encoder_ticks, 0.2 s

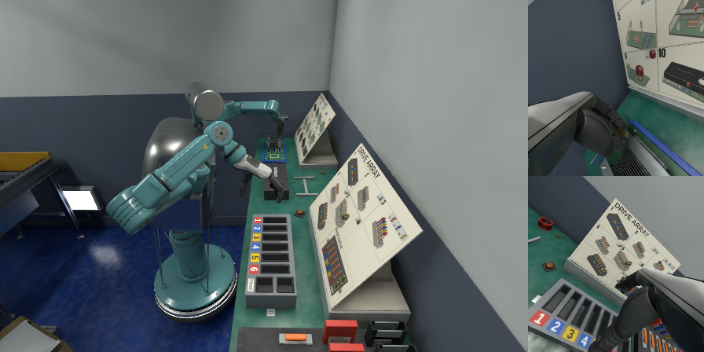R joints 85 119 -21 134 106 -89 47, 339 -419 241, 0 0 -100, 94 -35 0, 96, tips 15 -12 123, 21 106 124, 4 106 125. L joints 110 63 -85 99 55 -101 94, 590 444 72, 0 0 -100, -44 -90 0, 15, tips 15 -31 125, 24 -61 126, 6 -61 125. Torso joints 133. Base. Camera 255 -1069 701, 13 85 -52, 99 -17 -3
3011,3397,1808,3571,3255,1037,2577,96,15,-12,123,21,106,124,4,106,125,3297,2768,1077,3175,2674,902,3118,15,15,-31,125,24,-61,126,6,-61,125,133,0,0,2048

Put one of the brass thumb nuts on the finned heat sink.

3009,3396,1810,3571,3255,1037,2578,96,15,-12,123,21,106,124,4,106,125,3288,2769,1075,3176,2670,910,3123,0,15,-38,123,23,-57,125,6,-57,124,133,0,0,2048
